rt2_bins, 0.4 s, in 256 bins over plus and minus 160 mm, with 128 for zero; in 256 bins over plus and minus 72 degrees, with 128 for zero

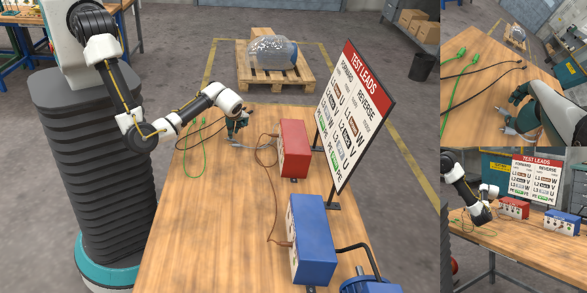R 426 -293 40, 0 0 -100, 77 64 0, 26, tips 15 26 124, 24 67 125, 6 68 125, -10 40 66, -21 39 60. Base. Camera -173 -1166 780, 42 67 -61, 86 -51 2

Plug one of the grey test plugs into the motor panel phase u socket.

0 128 129 114 128 128 127 185 128 128 128 128 128 128 128 128 128 128 128 128 128 128 128 128 128 128
